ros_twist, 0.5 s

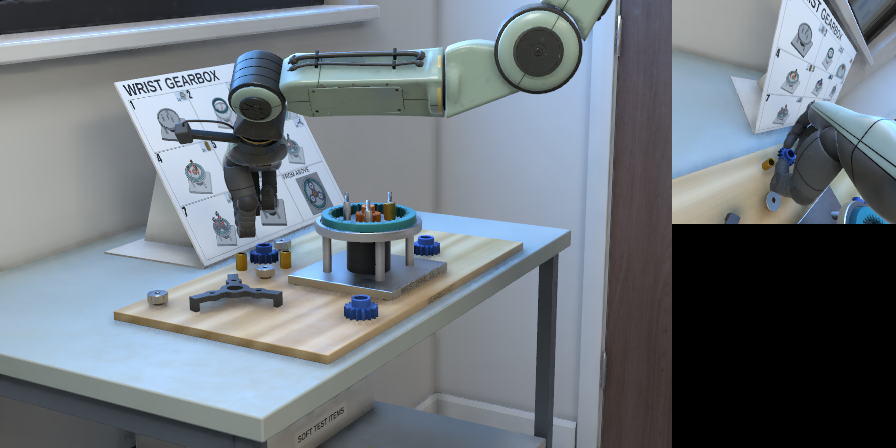R 644 189 63, 4 -5 -100, 73 -68 6, 10, tips 22 35 129, 23 77 130, 8 53 89, -13 48 79. Camera -422 1288 451, 62 -75 -24, -78 -63 -2

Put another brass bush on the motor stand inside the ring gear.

twist: {linear: {x: 0.003, y: 0.002, z: -0.011}, angular: {x: 0.00, y: 0.00, z: 0.00}}
gripper: {position: 0.011}
thumb: {thumb_x: 0.000, thumb_y: 0.000, thumb_z: 0.000}
index: {index_x: 0.000, index_y: 0.000, index_z: 0.000}
middle: {middle_x: 0.000, middle_y: 0.000, middle_z: 0.000}
ring: {ring_x: 0.000, ring_y: 0.000, ring_z: 0.000}
